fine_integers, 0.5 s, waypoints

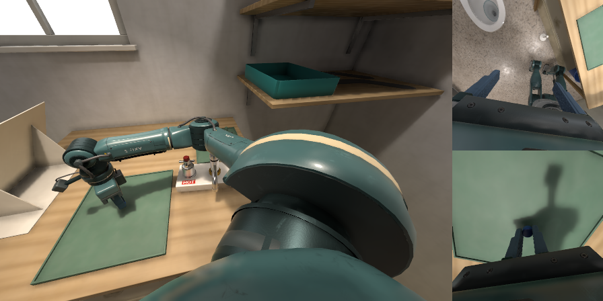R 518 -154 865, 1 0 -100, 94 -33 1, 20. L 307 281 1162, 0 0 -100, 0 -100 0, 110. Base. Head -60 38. Camera 72 -75 1305, 39 -69 -61, -87 -49 0
51833,-15445,86499,25540,18188,94,2040,30716,28116,116249,31410,-6,-6,11000,0,0,0,-10559,6607

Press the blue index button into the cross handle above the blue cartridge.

40503,-29179,94346,27297,15437,-6,39,30695,28097,116256,31413,-5,-1,11000,-1,2,0,-10554,6606
